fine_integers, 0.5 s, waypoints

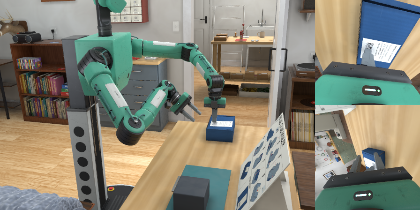R 546 -140 983, 77 -6 -64, -64 5 -77, 40. L 634 -10 915, 0 -7 -100, 100 -8 0, 0. Base. Camera 685 -1646 1563, -20 92 -32, 98 20 -4
54572,-13978,98320,-16420,17766,-8304,4000,63371,-1022,91516,22680,21004,-716,0,0,0,0

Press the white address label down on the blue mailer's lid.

54671,-13926,98193,-16420,17778,-8314,4000,63066,-1087,90103,22686,21009,-721,0,-9,-6,1
